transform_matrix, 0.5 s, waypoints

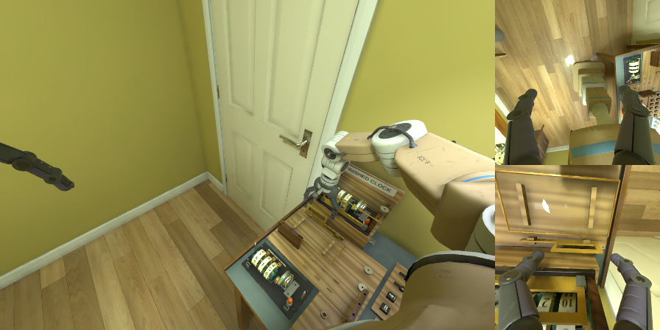R 388 -548 86, 0 0 -100, 98 19 0, 106, tips 0 -62 146, 0 61 147. L 400 160 531, 0 0 -100, 0 -100 0, 126, tips 0 75 146, 0 -74 147. Base. Head -30 40. Camera 90 -45 738, 66 -38 -65, -50 -87 0
right matrix: -0.191 0.982 0.003 0.388 0.982 0.191 0.004 -0.548 0.003 0.003 -1.000 0.086; gripper: 0.106; thumb: 0.000 -0.062 0.146; index: 0.000 0.061 0.147
left matrix: 1.000 0.000 -0.002 0.400 0.000 -1.000 0.002 0.160 -0.002 -0.002 -1.000 0.531; gripper: 0.126; thumb: 0.000 0.075 0.146; index: 0.000 -0.074 0.147
base: 0.000 0.000 0.000
head: -0.519 0.700

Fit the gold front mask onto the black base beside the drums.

right matrix: -0.183 0.983 -0.004 0.389 0.983 0.183 -0.003 -0.549 -0.002 -0.004 -1.000 0.042
left matrix: 1.000 0.000 -0.002 0.400 0.000 -1.000 0.003 0.160 -0.002 -0.003 -1.000 0.530
head: -0.518 0.700
